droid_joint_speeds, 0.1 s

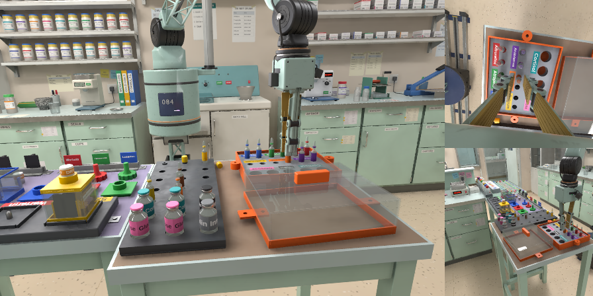R joints -26 58 87 -1 35 -62, 823 391 78, 1 -1 -100, 100 -1 1, 27. Torso joints 264. Base. Camera 1572 137 306, -96 8 -29, 9 100 -3

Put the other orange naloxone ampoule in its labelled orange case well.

[0.09, -0.14, -0.02, 0.01, 0.17, -0.10, 0.85, 0.000, 0.000, 0.000, 0.00]
